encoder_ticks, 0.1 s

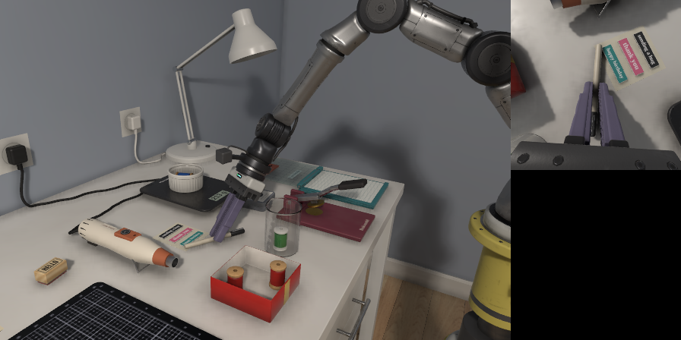R joints -9 39 21 88 66 26 70, 527 183 16, 26 45 -85, 87 -49 0, 9. Camera 125 757 432, 45 -81 -37, -87 -49 3
1943,2497,2283,3046,2800,2345,2839,9

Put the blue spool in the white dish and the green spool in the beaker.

1947,2507,2265,3042,2760,2366,2859,6
